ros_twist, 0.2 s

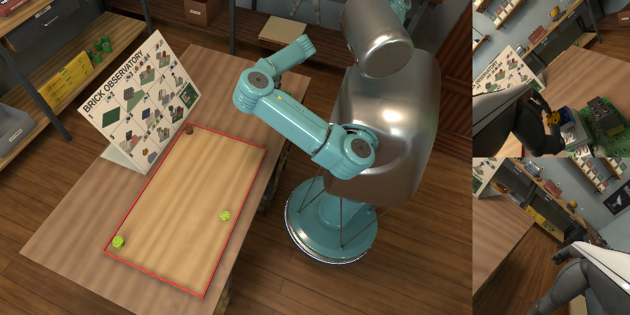R 419 -420 204, 0 0 -100, 98 -20 0, 96, tips 15 -12 123, 21 106 124, 4 106 125. L 457 -76 108, 0 0 -100, -99 -13 0, 15, tips 17 -26 106, 17 -67 107, 6 -45 63. Base. Camera 229 743 888, 21 -51 -83, -92 -40 1

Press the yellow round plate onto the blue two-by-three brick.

right_twist: {linear: {x: 0.000, y: 0.000, z: 0.000}, angular: {x: 0.00, y: 0.00, z: 0.00}}
right_gripper: {position: 0.096}
right_thumb: {thumb_x: 0.000, thumb_y: 0.000, thumb_z: 0.000}
right_index: {index_x: 0.000, index_y: 0.000, index_z: 0.000}
right_middle: {middle_x: 0.000, middle_y: 0.000, middle_z: 0.000}
left_twist: {linear: {x: 0.000, y: 0.000, z: 0.016}, angular: {x: 0.00, y: 0.02, z: 0.00}}
left_gripper: {position: 0.016}
left_thumb: {thumb_x: 0.000, thumb_y: 0.038, thumb_z: 0.011}
left_index: {index_x: -0.003, index_y: -0.035, index_z: 0.010}
left_middle: {middle_x: 0.000, middle_y: 0.000, middle_z: 0.000}
cmd_vel: {linear: {x: 0.000, y: 0.000}, angular: {z: 0.00}}
